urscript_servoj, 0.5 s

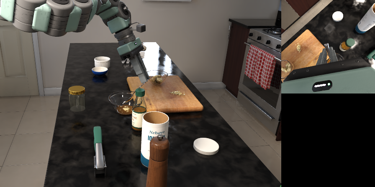R joints -33 -1 31 32 37 -36 91, 552 64 1071, 41 -24 -88, -52 -85 -1, 14. Torso joints 592. Base. Camera 344 -898 1454, 18 89 -41, 98 -18 4
servoj([-0.5775, -0.0127, 0.5446, 0.5569, 0.6420, -0.6196, 1.5801])
rq_move(223)
set_torso([0.592])
set_base([0.000, 0.000, 0.0000])

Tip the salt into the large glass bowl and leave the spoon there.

servoj([-0.5814, 0.0049, 0.5033, 0.5025, 0.7041, -0.5937, 1.4365])
rq_move(255)
set_base([0.000, 0.000, -0.0005])
